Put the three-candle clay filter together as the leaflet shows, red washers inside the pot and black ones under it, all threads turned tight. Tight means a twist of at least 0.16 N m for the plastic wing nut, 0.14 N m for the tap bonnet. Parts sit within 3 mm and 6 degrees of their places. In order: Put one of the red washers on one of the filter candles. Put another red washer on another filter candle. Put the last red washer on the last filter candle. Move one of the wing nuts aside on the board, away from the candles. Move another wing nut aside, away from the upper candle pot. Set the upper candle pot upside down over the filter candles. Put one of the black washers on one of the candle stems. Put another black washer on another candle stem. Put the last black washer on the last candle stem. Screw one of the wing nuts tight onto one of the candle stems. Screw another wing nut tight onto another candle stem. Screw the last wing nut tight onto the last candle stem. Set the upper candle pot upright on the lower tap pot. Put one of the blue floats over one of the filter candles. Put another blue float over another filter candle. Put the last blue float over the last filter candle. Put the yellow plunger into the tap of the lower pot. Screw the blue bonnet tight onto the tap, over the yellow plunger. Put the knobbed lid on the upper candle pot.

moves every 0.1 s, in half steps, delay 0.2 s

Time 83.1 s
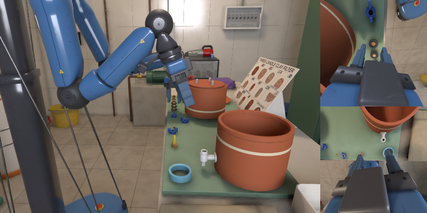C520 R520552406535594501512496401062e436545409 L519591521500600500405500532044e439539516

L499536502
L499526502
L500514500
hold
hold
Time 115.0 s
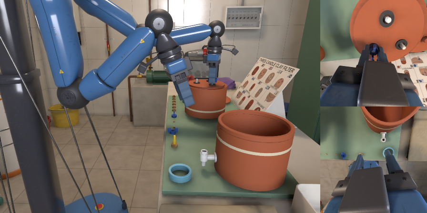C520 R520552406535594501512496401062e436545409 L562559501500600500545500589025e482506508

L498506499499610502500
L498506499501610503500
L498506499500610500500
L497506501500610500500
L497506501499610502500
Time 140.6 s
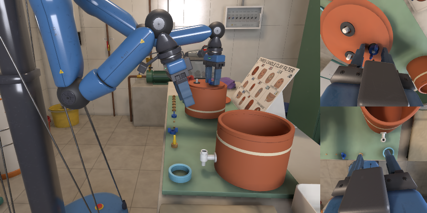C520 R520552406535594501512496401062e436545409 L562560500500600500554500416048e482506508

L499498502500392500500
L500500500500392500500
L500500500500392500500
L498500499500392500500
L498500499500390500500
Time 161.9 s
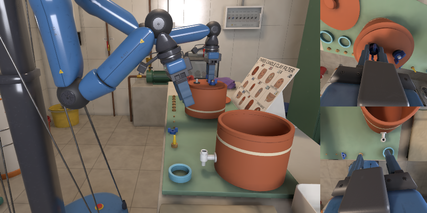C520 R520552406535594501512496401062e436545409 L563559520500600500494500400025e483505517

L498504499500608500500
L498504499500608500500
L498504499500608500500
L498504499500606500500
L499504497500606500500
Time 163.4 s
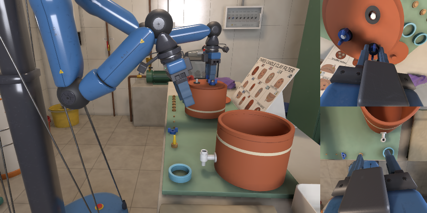C520 R520552406535594501512496401062e436545409 L563560520500600500475499597035e484504517

hold
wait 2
L500500500500454500500
L500500500500408500500
L500498500500392500500
L500498500500392500500
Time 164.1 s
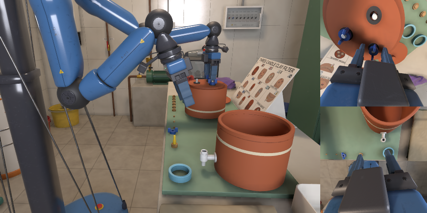C520 R520552406535594501512496401062e436545409 L563560520500600501462499592048e483504517

L500500500500392500500
L500500500500392500500
L500500500500392500500
L498498499500392500500
L498498499500392500500
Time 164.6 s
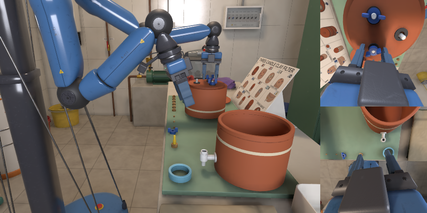C520 R520552406535594501512496401062e436545409 L563560520500600500401500514048e484504517

L500500500500392500500
L500500500500392500500
L500500500500392500500
L500500500500392500500
L500500500500392500500
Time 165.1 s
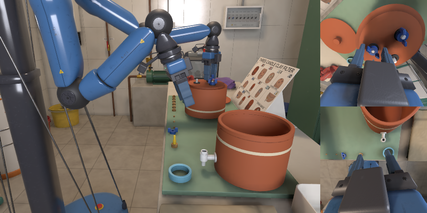C520 R520552406535594501512496401062e436545409 L563560520500600500438500421048e484504517

L498498499500392500500
L498498499500392500500
L500500500500392500500
L500500500500392500500
L499500502500392500500
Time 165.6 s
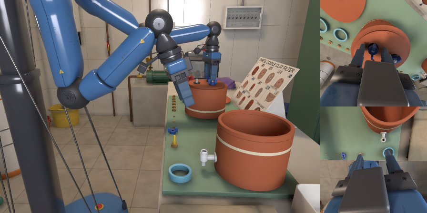C520 R520552406535594501512496401062e436545409 L563560520500600500537500407048e483504517

L499500502500392500500
L500498500500392500500
L500498500500392500500
L500500500501392498500
L500500500501392498500
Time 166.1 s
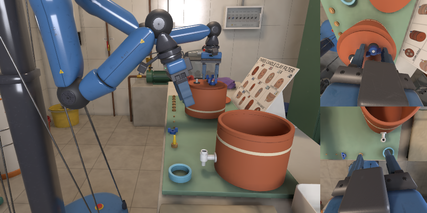C520 R520552406535594501512496401062e436545409 L563560520500600500599500485048e484504517

L498500499500392500500
L500498500500392500500
L500498500500394500500
L500500500500400500500
L499500502500438500500
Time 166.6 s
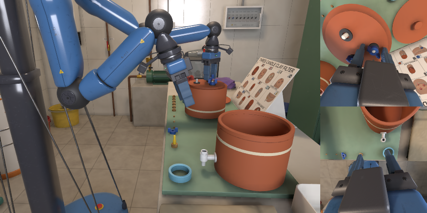C520 R520552406535594501512496401062e436545409 L563560520500600501563500578048e484504517

hold
hold
L498500499500500500472
hold
hold
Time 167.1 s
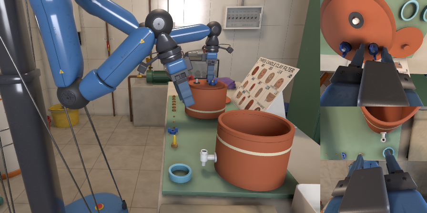C520 R520552406535594501512496401062e436545409 L563560520500600500520500598048e484504517

hold
hold
hold
L500500500500508500500
L500500500500546500493
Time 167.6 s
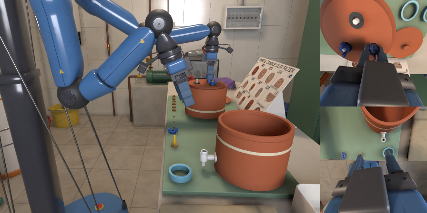C520 R520552406535594501512496401062e436545409 L563560520500600500520500598025e484504517

L500500500500586500504
L500500500500604500500
L500500500498608499500
L501500498498608499500
L499500497500608500500
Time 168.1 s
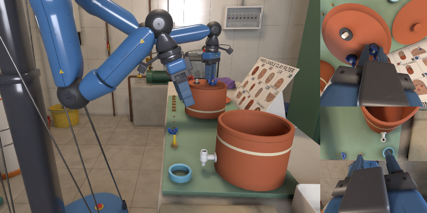C520 R520552406535594501512496401062e436545409 L563560520500600501576500565025e484504517

L498500499500608500500
L498500499500608500500
L498500499500608500500
L498500499500608500500
L498500499499610502500
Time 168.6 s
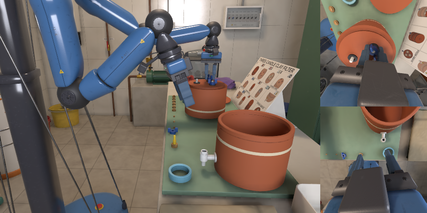C520 R520552406535594501512496401062e436545409 L563560520500600500595500468025e483505517

L498500499499608502500
L498500499498608499500
L498500499498608499500
L498500499499608502500
L498500499499608502500
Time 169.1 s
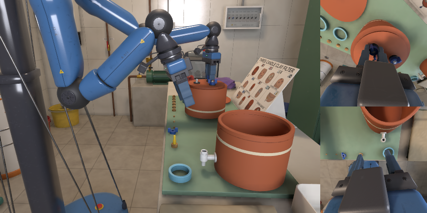C520 R520552406535594501512496401062e436545409 L563560520501600500520500402025e483505517

L498500499500610500500
L498500499500608500500
L498500499500608500500
L498500499500608500500
L500500500499608502500
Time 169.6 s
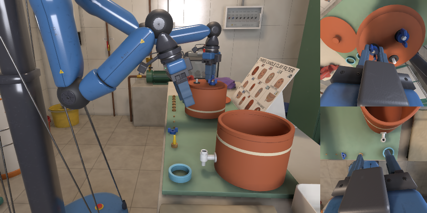C520 R520552406535594501512496401062e436545409 L563560520500600500425500433025e483504517

L500500500499608502500
L498500499500608500500
L498500499500608500500
L500500500500608500500
L500500500500608500500
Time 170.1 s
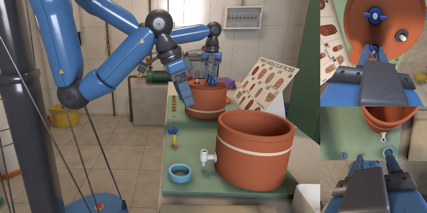C520 R520552406535594501512496401062e436545409 L563560520500600500405500531025e484504517

L500500500500608500500
L500500500500600500523
L500498500500564500500
hold
hold
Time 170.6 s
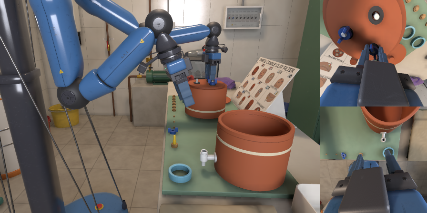C520 R520552406535594501512496401062e436545409 L563560520500600501471499596025e483504517

hold
hold
hold
hold
L500500500500456500500
L498500499500410500500
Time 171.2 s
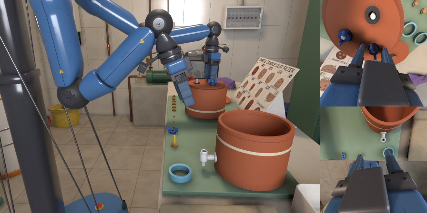C520 R520552406535594501512496401062e436545409 L563560520500600501475499597048e483504517

L498500499500394500500
L500500500500394500500
L500498500500394500500
L499498502500394500500
L499500502500394500500
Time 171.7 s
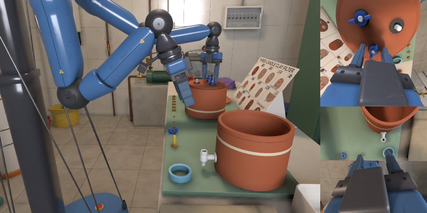C520 R520552406535594501512496401062e436545409 L563560520500600500411499545048e484504517

L500500500500394500500
L498500499500392500500
L498500499500394500500
L500500500500394500500
L500498500500394500500
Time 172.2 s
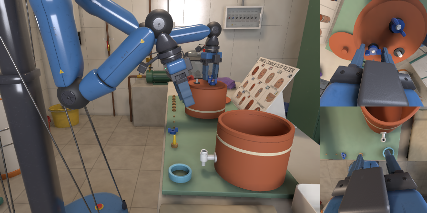C520 R520552406535594501512496401062e436545409 L563560520500600500415500447048e484504517

L500498500500394500500
L500500500500394500500
L500500500500394500500
L500500500500394500500
L500500500500394500500
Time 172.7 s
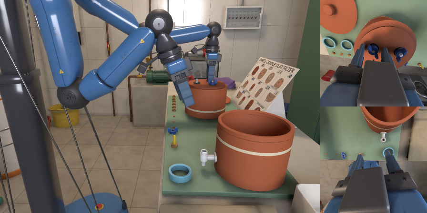C520 R520552406535594501512496401062e436545409 L563560520500600500501500400048e484504517

L500498500500392500500
L498498499500394500500
L498500499500402500500
L500500500500438500500
hold
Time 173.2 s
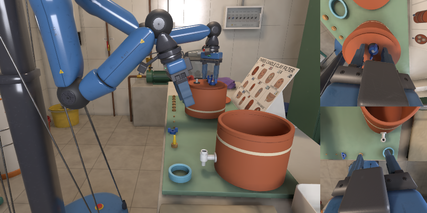C520 R520552406535594501512496401062e436545409 L563560520500600500586500449048e484504517

hold
L497500501500500500472
hold
L500500500
hold
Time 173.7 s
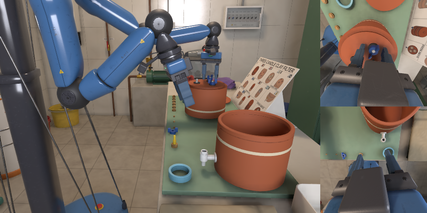C520 R520552406535594501512496401062e436545409 L563560520500600500594500465048e483504517

hold
hold
L500498500500508500500
L500500500500546500493
L500500500501586498504
